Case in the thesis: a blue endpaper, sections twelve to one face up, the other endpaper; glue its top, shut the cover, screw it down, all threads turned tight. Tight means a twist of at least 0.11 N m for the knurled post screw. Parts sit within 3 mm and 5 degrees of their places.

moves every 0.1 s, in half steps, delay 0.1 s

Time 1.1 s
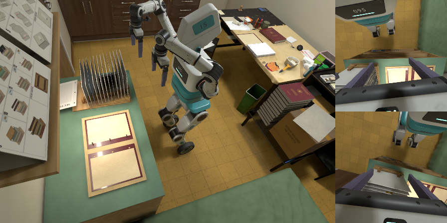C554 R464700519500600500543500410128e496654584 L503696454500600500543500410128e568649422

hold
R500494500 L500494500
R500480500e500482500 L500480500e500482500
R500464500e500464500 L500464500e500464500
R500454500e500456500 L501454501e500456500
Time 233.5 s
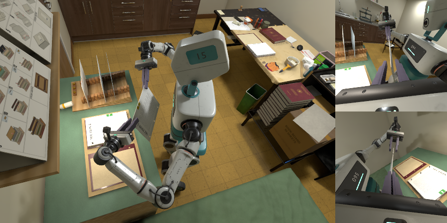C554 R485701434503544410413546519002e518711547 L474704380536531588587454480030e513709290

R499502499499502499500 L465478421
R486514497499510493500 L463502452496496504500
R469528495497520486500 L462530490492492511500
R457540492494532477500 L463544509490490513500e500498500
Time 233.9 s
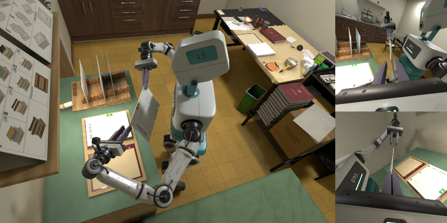C554 R483702433501544410415548522002e519711547 L467701366534532588588455482030e511708291

R449550492493538473500 L462546510490490513500
R448554493490540473500 L463546506489490514500
R449556495488540472500 L465550505487490513500
R456556493483538472500 L466548503489490511500
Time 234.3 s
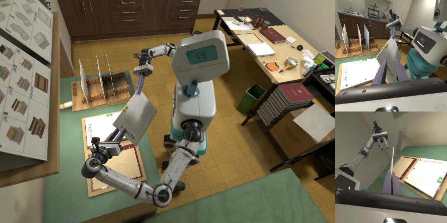C554 R473713432484540410434564540002e524713550 L459710368524541588593464492030e511708291

R462556493479536471500 L466548503490490513500
R469556495474532472500 L467548502489490514500
R477552492470528473500 L467550499487490513500
R481550487466526475500 L467550499487490513500
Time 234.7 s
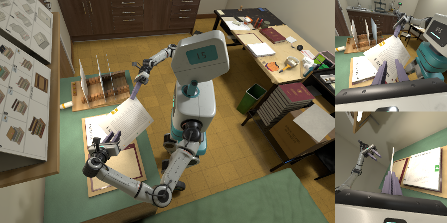C554 R464725430467531411461582542002e529716551 L451721369513550585596472501030e511709291

R481550485463522475500e504528496 L470548499487492513500
R473556488460522481500e494536489 L470550496487492513500
R459566496463526486500e486540483 L470550496487490513500
R449574512472528492500e486540483 L472550497487490513500
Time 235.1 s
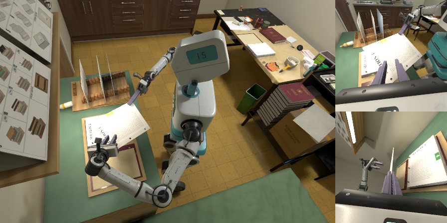C554 R459737428454512412483596522002e530723550 L444732368503559581598482509030e512711291

R442580527483528495500 L470554496486490514540
R447584543493528496500 L460574495480488520540
R455584549499526493500 L452588495476486527540
R468572544501522493500 L462580499480486528540
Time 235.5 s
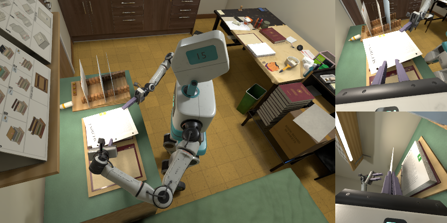C554 R447755433436502423491599510002e529732546 L437746368489567573598496519030e513712290

R479552533501516496500 L473560502488488524540
R490528518 L486532500493494513540
L494510500499498504540
L500500500500500500527
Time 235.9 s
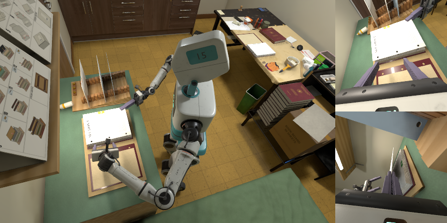C554 R442767441428505431496599512002e530736545 L430759368472571564596515525101e516714289

hold
hold
hold
hold
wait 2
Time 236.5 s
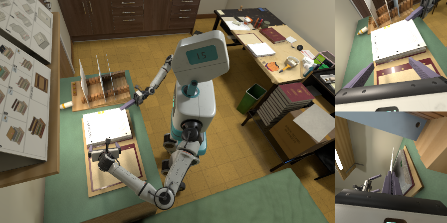C554 R442767441428506431496599512002e530735545 L430759368472571564596515525128e516714289

R501496499
hold
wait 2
R503506497497500500500
R506514497
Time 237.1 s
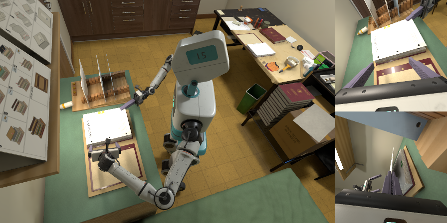C554 R442767441428506431496599512002e530735545 L430759368472571564596515525128e516714289

R506512497
R501506499499502501500
R499504499
R499506499
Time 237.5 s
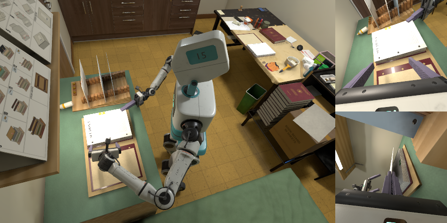C554 R443769440427505431496599511002e530737545 L430759368472571564596515525128e516714289

R499506501
hold
hold
R499500499
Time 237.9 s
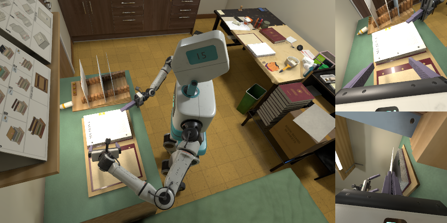C554 R443770440428505431496599511002e530737544 L430759368472571564596515525128e516714289

R501500499
hold
hold
R501500501
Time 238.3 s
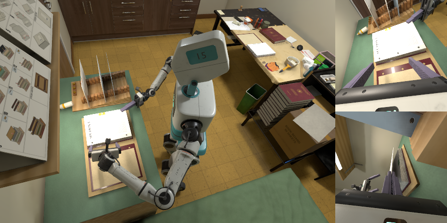C554 R443771440427505431496599511002e530738544 L430759368472571564596515525128e516714289

R501502501
R500504500
hold
hold
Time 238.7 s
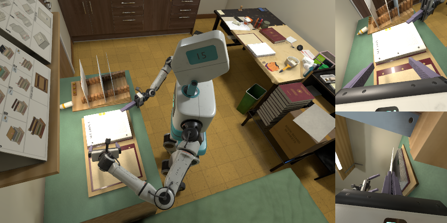C554 R443771440427505431496599511002e530738544 L430759368472571564596515525128e516714289

hold
R500498500499500501526
hold
hold
hold
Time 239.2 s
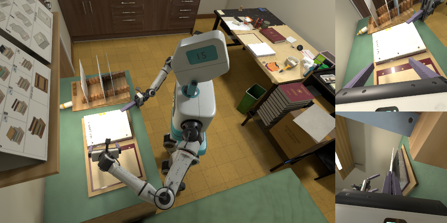C554 R443771440427505431496599511012e530738544 L430759368472571564596515525128e516714289

hold
R500502500
hold
hold
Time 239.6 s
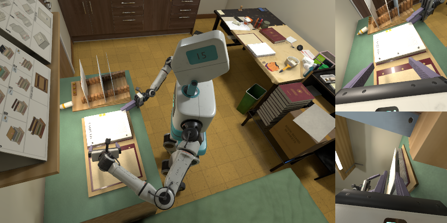C554 R443771440427504431496599511028e530738544 L430759368472571564596515525128e516714289

hold
R511498514
R524498529
R530500535
R530496532501498501503
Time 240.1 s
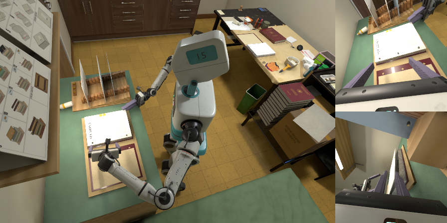C554 R446771443427504432496599511028e533736546 L430759368472571564596515525128e516714289

R524478529506498503500
R514454522511496506500
R499426504521490510500
R489408483530482515500
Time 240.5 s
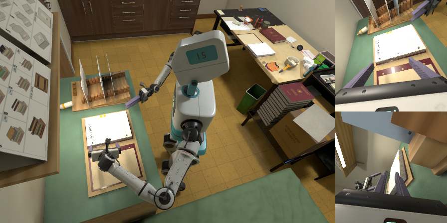C554 R451766450428506431493599515031e539728551 L430759368472571564596515525128e516714289

R497400469536474518500
R511402466536472518500e490454510
R522416469528472517500e496474504
R528432471521472515500e499494501 Le500492500
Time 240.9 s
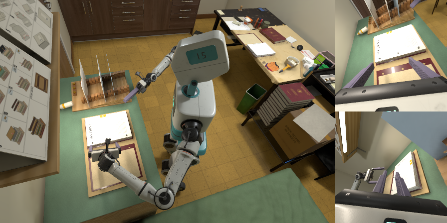C554 R450745445439517422478590537031e538717554 L430759368472571564596515525128e516714289

R528442477520474514500e496500499
R539432477521468515500e490492499
R548426480524462518500 L500502500
R555422487524458521500
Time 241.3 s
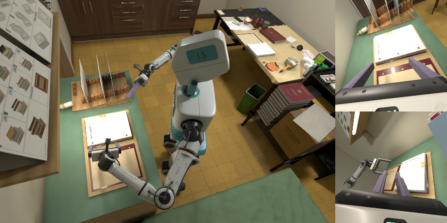C554 R457731440455525414459579545031e538715554 L430759368472571564596515525128e516713289

R558422495523456522500
R561420506520456522500
R561416518519456521500
R563416531516458518500
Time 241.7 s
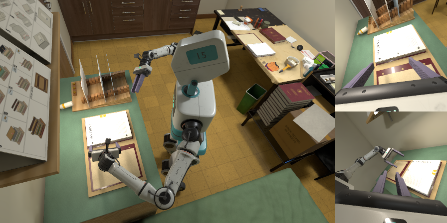C554 R470713439479536409433562540031e533712553 L430759368472571564596515525128e516713289

R557420539513460518500
R546434539507468515500
R531452534504476510500
R516474518
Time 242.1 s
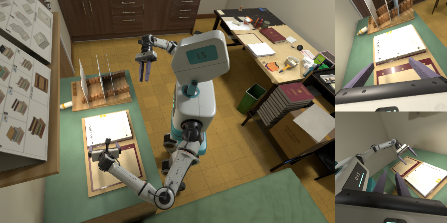C554 R482696446499543410416548524031e527709551 L430759368472571564596515525128e516713289

R503492506501496501500
hold
hold
hold
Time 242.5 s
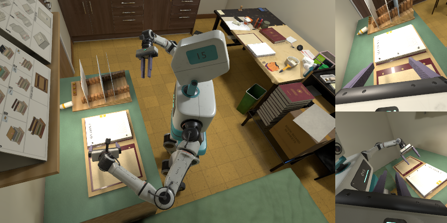C554 R485692449503545411413546520031e525708551 L430759368472571564596515525128e516713289

hold
R500502500
hold
R499502501
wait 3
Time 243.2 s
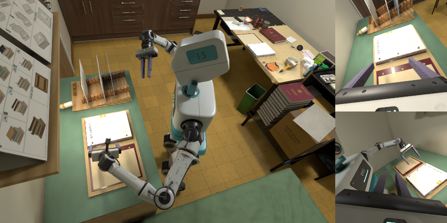C554 R484693449503545411413546520031e525708551 L430759368472571564596515525128e516713289

B500500495
B500500482
B500500464
L499500504 B500500449
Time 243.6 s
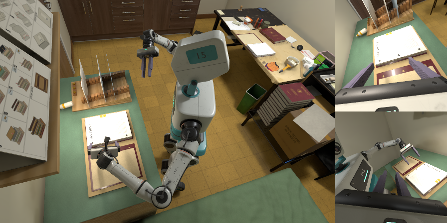C554 R485693451500545411414546523031e528708552 L429759373474571565596515522128e513713290

B500500443
R501500501 B500500445
B500500454
B500500469
